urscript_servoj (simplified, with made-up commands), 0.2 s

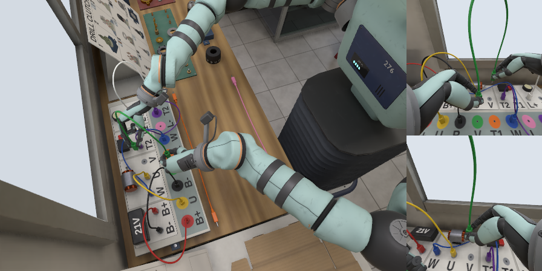R joints 99 39 -86 60 85 -32 93, 753 -37 153, 17 67 -72, 97 -25 0, 2, tips 14 29 105, 14 49 106, 5 38 53. L joints 97 48 -84 90 58 -50 137, 676 22 153, 25 -65 -72, -94 -35 0, 1, tips 13 -30 104, 13 -50 105, 6 -37 53. Torso joints 182. Base. Camera 649 290 746, -11 -44 -89, -95 30 -3
right: servoj([1.7217, 0.6828, -1.5029, 1.0494, 1.4805, -0.5531, 1.6271])
right: rq_move(250)
right: set_thumb([0.014, 0.029, 0.105])
right: set_index([0.014, 0.049, 0.106])
right: set_middle([0.005, 0.038, 0.053])
left: servoj([1.6971, 0.8334, -1.4628, 1.5625, 1.0071, -0.8767, 2.3959])
left: rq_move(252)
left: set_thumb([0.013, -0.030, 0.104])
left: set_index([0.013, -0.050, 0.105])
left: set_middle([0.006, -0.037, 0.053])
set_torso([0.182])
set_base([0.000, 0.000, 0.0000])

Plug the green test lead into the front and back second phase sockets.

right: servoj([1.6516, 0.6493, -1.5078, 1.0235, 1.3583, -0.4760, 1.6810])
right: rq_move(255)
right: set_thumb([0.016, 0.037, 0.102])
right: set_index([0.015, 0.041, 0.104])
right: set_middle([0.005, 0.037, 0.054])
left: servoj([1.5976, 0.8023, -1.4435, 1.5412, 0.8688, -0.8406, 2.4387])
left: rq_move(255)
left: set_thumb([0.014, -0.037, 0.103])
left: set_index([0.014, -0.043, 0.103])
left: set_middle([0.006, -0.037, 0.054])
